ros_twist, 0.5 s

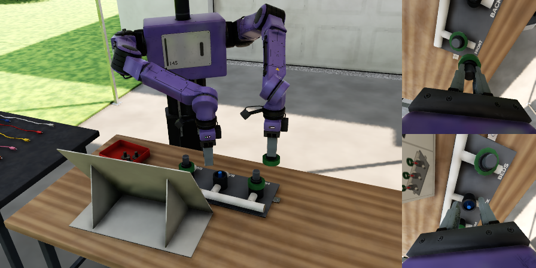R 583 6 125, 1 0 -100, -100 7 -1, 44. L 640 209 160, 2 -1 -100, -92 38 -2, 23. Base. Camera 1610 -125 799, -87 9 -49, 14 99 -6

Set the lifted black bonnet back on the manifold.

right_twist: {linear: {x: -0.065, y: -0.232, z: 0.006}, angular: {x: 0.01, y: 0.00, z: 0.00}}
right_gripper: {position: 0.067}
left_twist: {linear: {x: -0.071, y: -0.247, z: -0.018}, angular: {x: -0.02, y: -0.06, z: 0.00}}
left_gripper: {position: 0.011}
cmd_vel: {linear: {x: 0.000, y: 0.000}, angular: {z: 0.000}}
